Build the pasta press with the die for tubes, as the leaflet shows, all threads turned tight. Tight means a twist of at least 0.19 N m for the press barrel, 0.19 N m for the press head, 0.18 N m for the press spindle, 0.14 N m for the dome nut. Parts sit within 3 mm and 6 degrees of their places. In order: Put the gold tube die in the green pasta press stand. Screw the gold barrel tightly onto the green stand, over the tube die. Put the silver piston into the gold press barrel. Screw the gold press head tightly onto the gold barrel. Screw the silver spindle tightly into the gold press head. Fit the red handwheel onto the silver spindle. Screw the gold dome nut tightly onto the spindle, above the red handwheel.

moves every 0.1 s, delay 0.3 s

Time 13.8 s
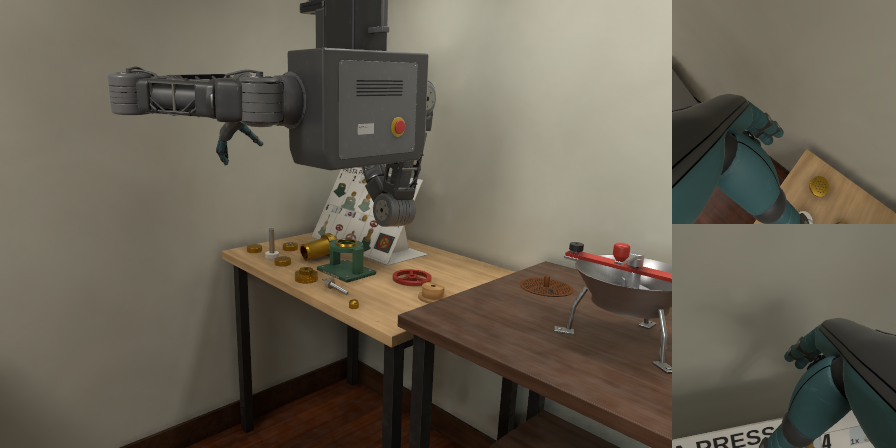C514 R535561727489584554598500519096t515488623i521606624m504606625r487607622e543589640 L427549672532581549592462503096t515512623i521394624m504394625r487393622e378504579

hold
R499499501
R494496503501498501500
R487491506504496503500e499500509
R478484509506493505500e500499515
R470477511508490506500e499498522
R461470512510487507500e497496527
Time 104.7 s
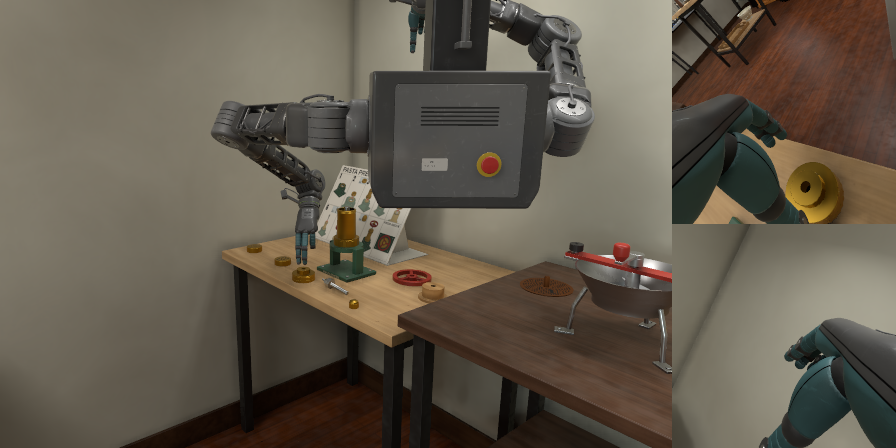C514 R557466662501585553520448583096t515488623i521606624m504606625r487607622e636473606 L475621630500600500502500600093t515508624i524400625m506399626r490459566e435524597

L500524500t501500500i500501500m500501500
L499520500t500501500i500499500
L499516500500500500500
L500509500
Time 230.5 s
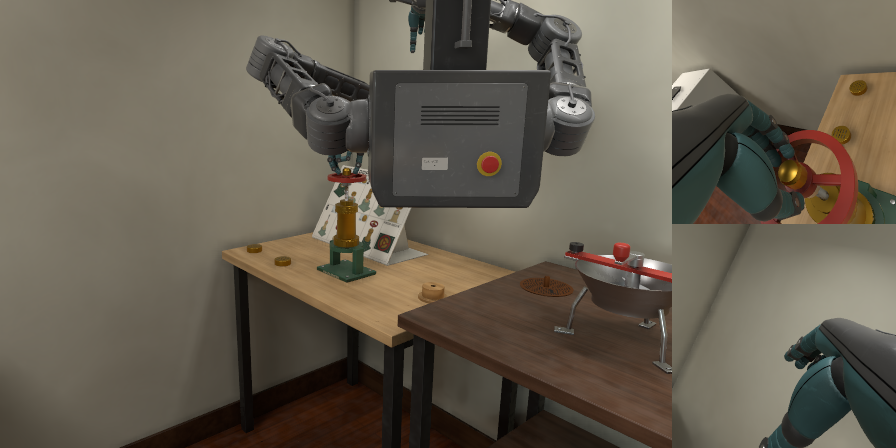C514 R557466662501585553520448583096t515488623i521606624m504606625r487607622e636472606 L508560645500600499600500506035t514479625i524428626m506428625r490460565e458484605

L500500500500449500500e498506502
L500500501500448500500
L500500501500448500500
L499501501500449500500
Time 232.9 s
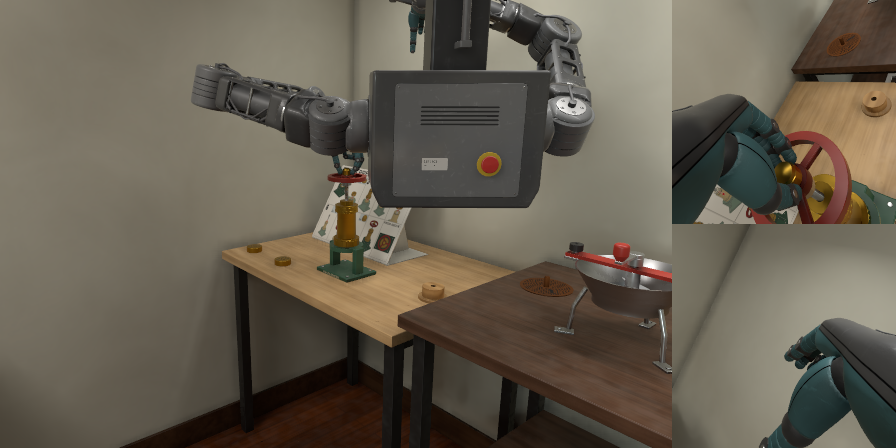C514 R557466662501585553520448583096t515488623i521606624m504606625r487607622e636473606 L507560646500600499400500499021t515471625i524436626m506435625r490460566e427501581

Lt502476492i498512496m500511496r500500497
L500499500501503500500t503477492i498513496m499512496r500500497
L500500500501522500500r500500497
L500500501500542500500m499512495r500500497
L501500501499551500500r500500497
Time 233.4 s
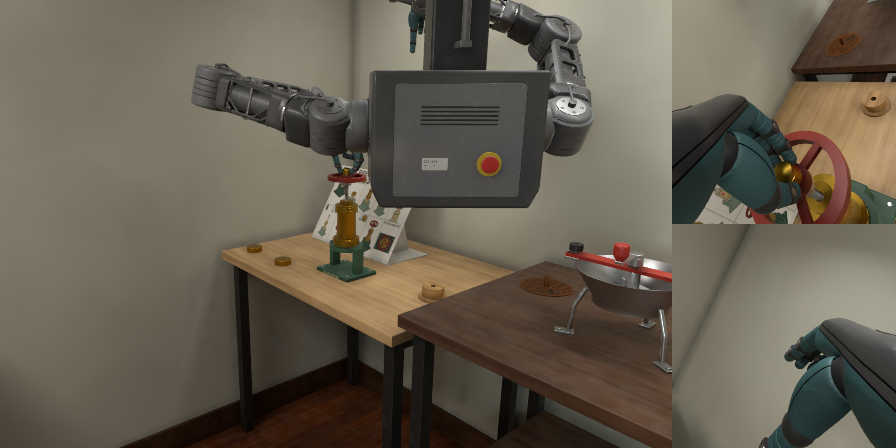C514 R557466662501585553520448583096t515488623i521606624m504606625r487607622e636473606 L507560646500600499400500500017t515469624i524437625m506436625r490460563e427501581

L501500501500553500500
L501500501500554501500t500477491r500499497
L501500500500553501500e535494532
L501500500500553500500
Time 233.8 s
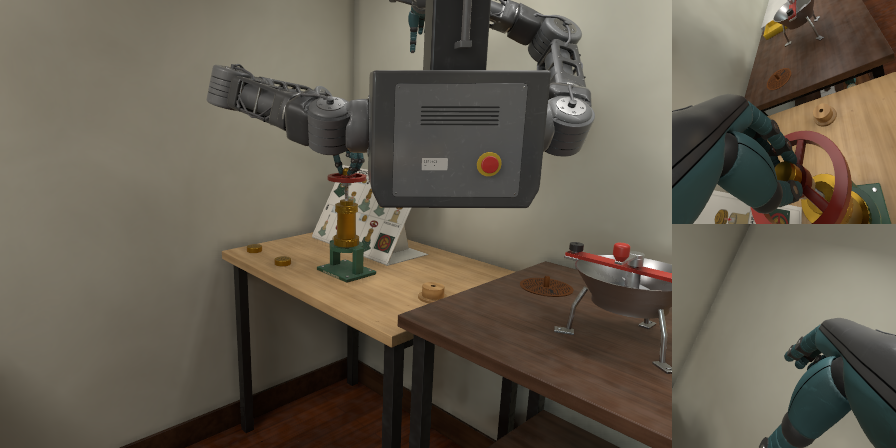C514 R557466662501585553520448583096t515488623i521606624m504606625r487607622e636473606 L507560646501600500418501557016t517468624i524438625m505437625r490459559e434501592

L501500500500554500500t499477491r500499499
L502500500500554501500e528493517
L502500499501553501500e527481511
L502500499501553501500e524473504
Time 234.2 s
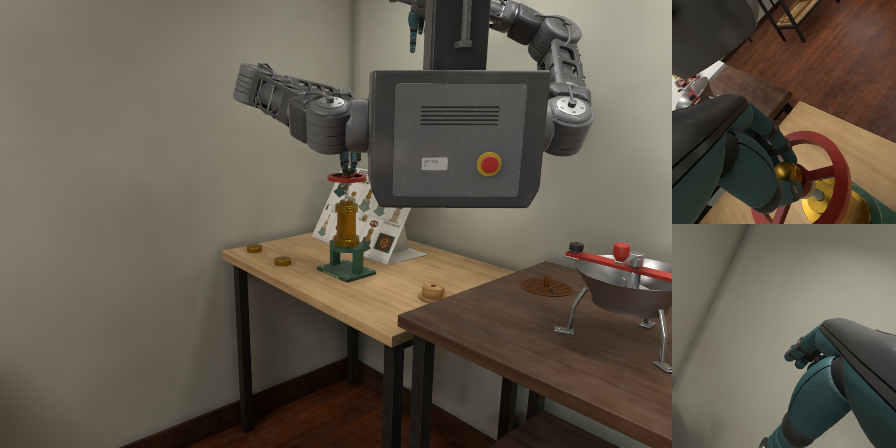C514 R557466662501585553520448583096t515488623i521606624m504606625r487607622e636473606 L507560647501600499483501599016t517468624i524438625m505437625r490459557e448500605

L502500499500554501500
L502500498500554500500
L501500498501554500500
L501500498501553500500t497478492r500499499
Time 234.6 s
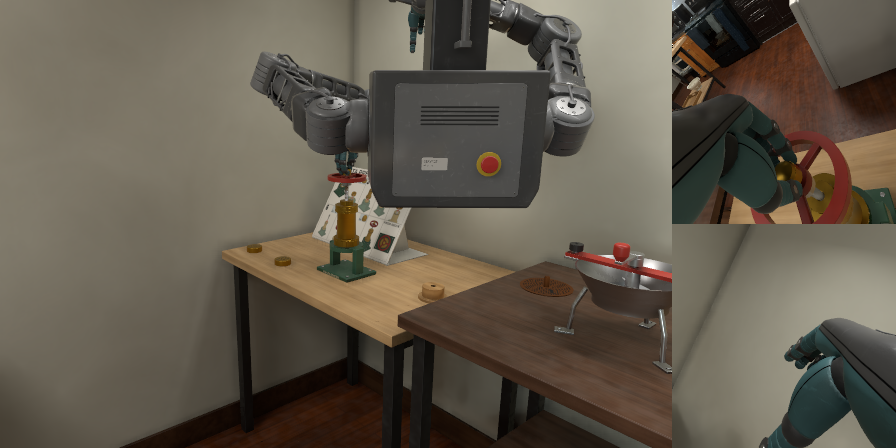C514 R557466662501585553520448583096t515488623i521606624m504606625r487607622e636473606 L507560647500600499559500581016t517468624i524438625m505437625r490458556e459493610

L501500498500553500500
L501500498500554500500e480493484
L500500497501554500500
L500500497501554499500
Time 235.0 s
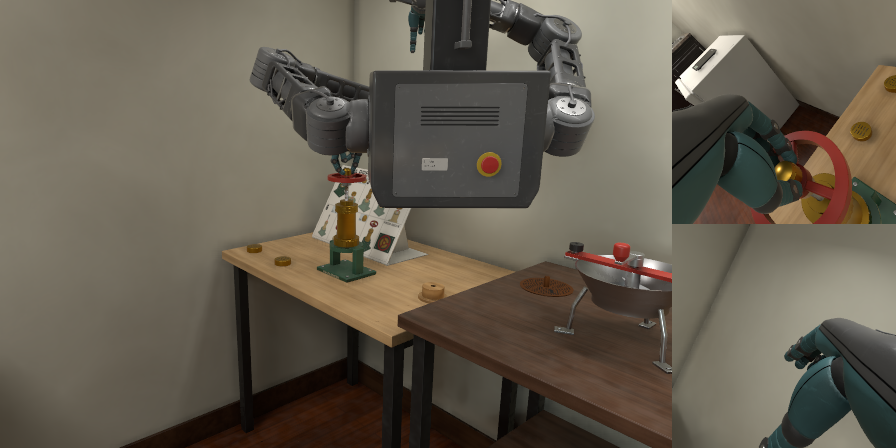C514 R557466662501585553520448583096t515488623i521606624m504606625r487607622e636473606 L508560647500600499599500515016t517468624i524438625m505437625r490457556e459491609

L500500497500554499500e462504469
L499500497500554500500
L499500498500554500500
L499500498500554499500
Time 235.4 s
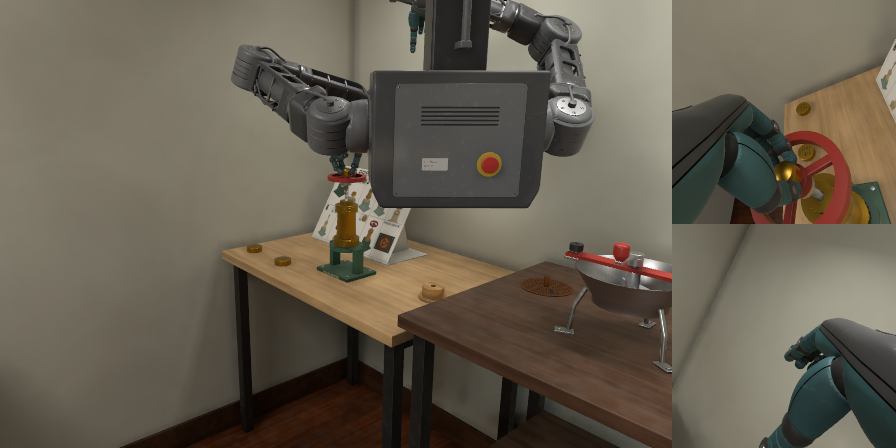C514 R557466662501585553520448583096t515488623i521606624m504606625r487607622e636473606 L508561646500600499580500440016t516468624i524438625m505437625r490457555e448490601

L499500498500553499500e463527456
L499500498501549499500
L499500498501545499500
L499500499501534498500
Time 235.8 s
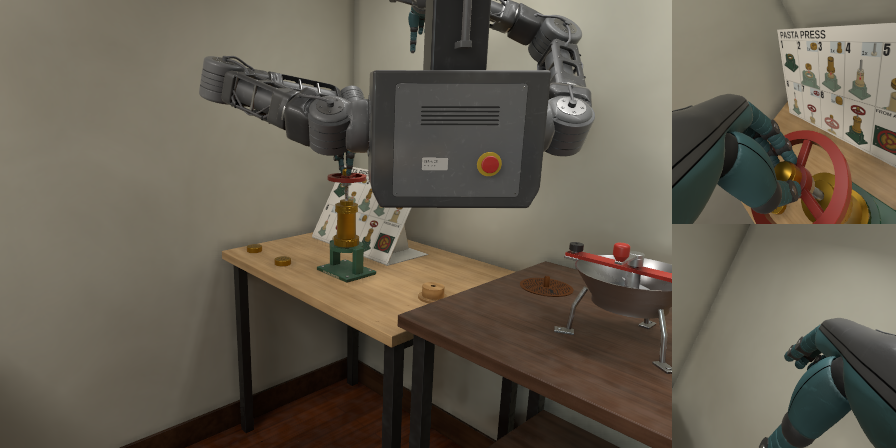C514 R557466662501585553520448583096t515488623i521606624m504606625r487607622e636473606 L508561646499600498513499401016t516468624i524438625m505436625r490457555e431497585

L499499500501517498500
hold
hold
Lt498484494i498509497m501509496
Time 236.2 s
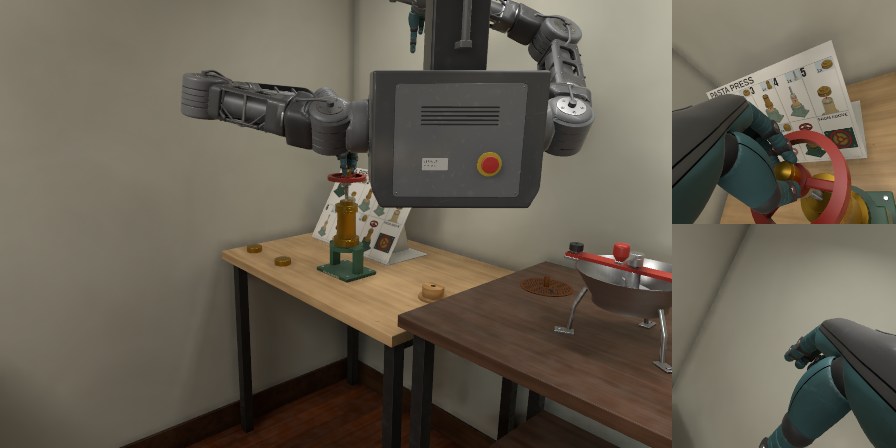C514 R557466662501585553520448583096t515488623i521606624m504606625r487607622e636473606 L507561646500600500457500410016t515468624i524438625m505436625r490457555e422506573

Lt499494498i499503499m500503499
Lt500501500i500499500m500499500
Lt500503500i500497500m499497500
Lt500505500i500495500m500495500
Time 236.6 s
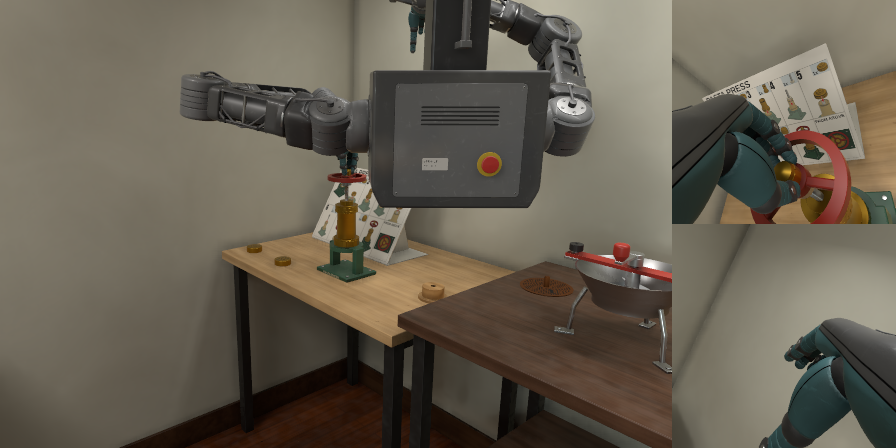C514 R557466662501585553520448583096t515488623i521606624m504606625r487607622e636473606 L507561646500600500456500410016t515468624i524438625m505436625r490457555e422506572

Lt500510500i500491500m500491500r500502504
Lt500508500i499492499m501495500r500503506
Lt500505500i500496500r500502508
L500500499500497500500m501501500
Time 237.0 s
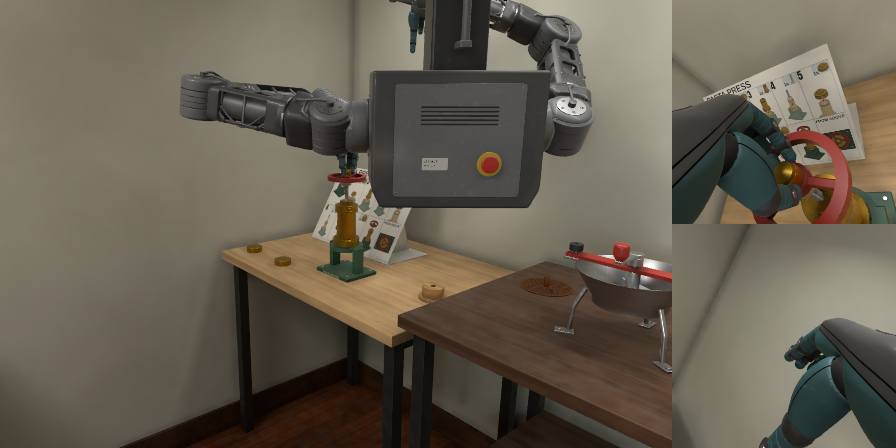C514 R557466662501585553520448583096t515488623i521606624m504606625r487607622e636473606 L507560646500600500456500410025t515472624i524433625m505432625r490457555e421506572

L500500499499482501500r500500504e503499509
L501500499499465501500i500501500r500500503
L502500500500455500500
L501499501500450500500
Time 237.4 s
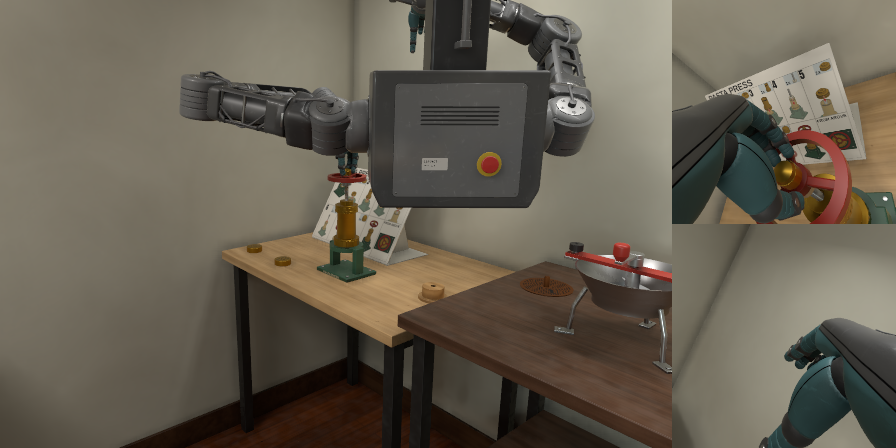C514 R557466662501585553520448583096t515488623i521606624m504606625r487607622e636473606 L507560646500600500461500408036t515479624i524427625m506428625r490459564e421506572

L501500501500447500500e533476543
L501500501501446500500
L501500501500446501500
L501500501499447500500e543481534
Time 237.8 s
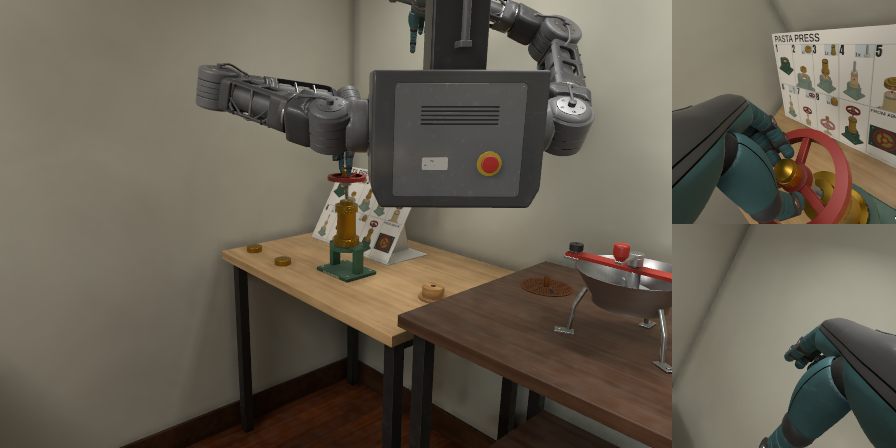C514 R557466662501585553520448583096t515488623i521606624m504606625r487607622e636472606 L507560646500600499528499404036t515479624i524428625m506428625r490459566e428501584

L501500501499447500500e544472525
L500499501500446501500e543471518
L500500501500446501500e535483515
L500500501500447500500e528489511
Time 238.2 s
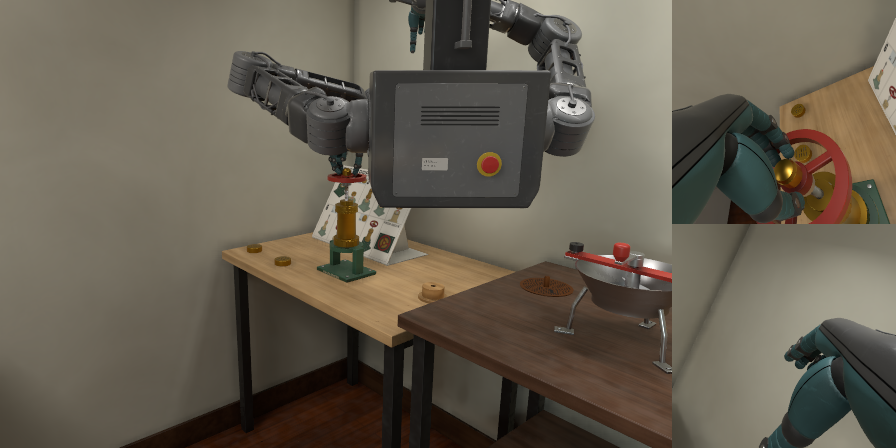C514 R557466662501585553520448583096t515488623i521606624m504606625r487607622e636473606 L508560646501600499588499452036t515479624i524428625m506428625r490459566e445493600

L500500501500447500500
L500499501500447500500e510504508
L499501500499447500500
L499500500500447500500
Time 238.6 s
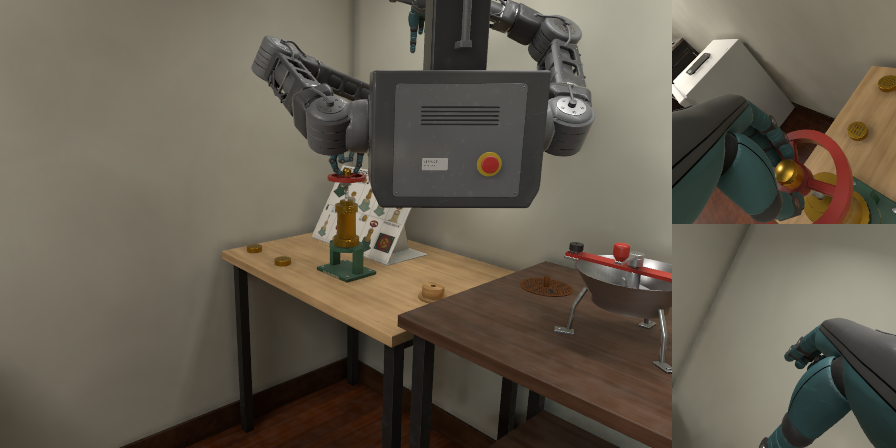C514 R557466662501585553520448583096t515488623i521606624m504606625r487607622e636473606 L508560646500600500595500530036t515479624i524428625m506428625r490459566e461484607

L499501500500448500500
L499500501500448500500
L499500500500447500500
L499500500500447500500
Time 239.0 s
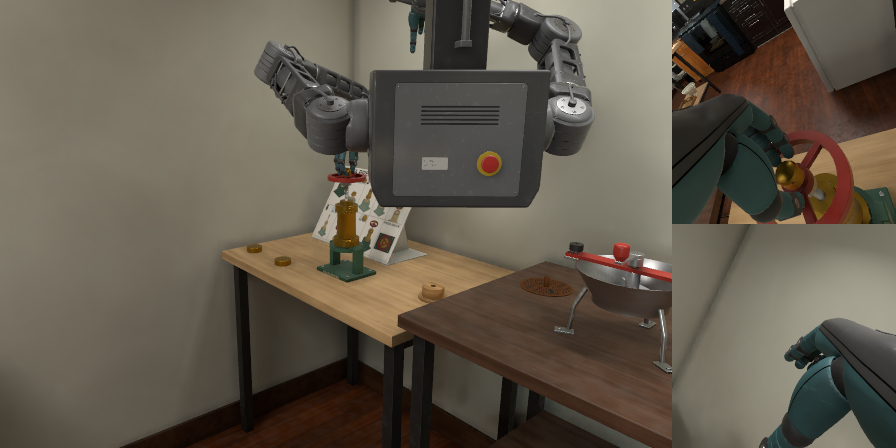C514 R557466662501585553520448583096t515488623i521606624m504606625r487607622e636472606 L508560647500600500545500589036t515479624i524428625m506428625r490459566e462487610

L498500500500447499500e465510479
L498500499500447499500e461513474
L499500498500447500500e460514469
L500500499500447500500e461516465
